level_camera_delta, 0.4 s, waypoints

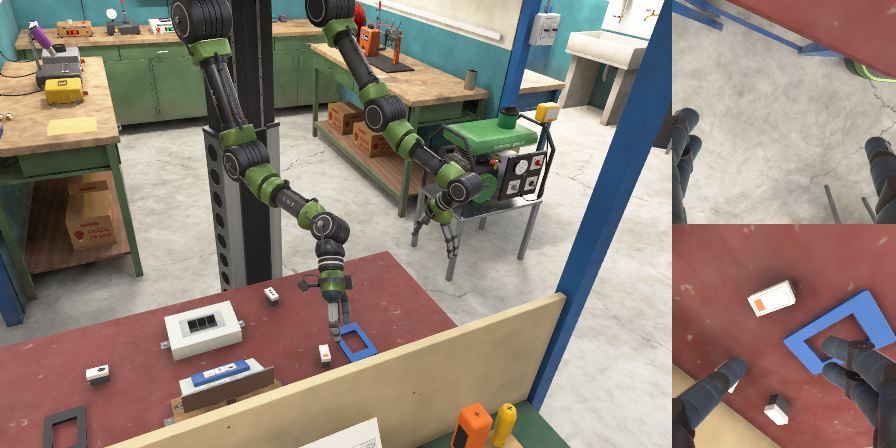R 42 821 833, 18 96 -22, 14 20 97, 61, tips 0 -39 146, 12 38 147, -12 38 147. L 339 837 1229, 0 100 0, -67 0 74, 126, tips 0 75 145, 12 -74 147, -12 -74 147. Base. Camera 921, 2 54 84, 100 -4 0

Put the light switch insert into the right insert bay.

R486505473513474517501t500500500i500500500m500500500 L500500500 B500500500
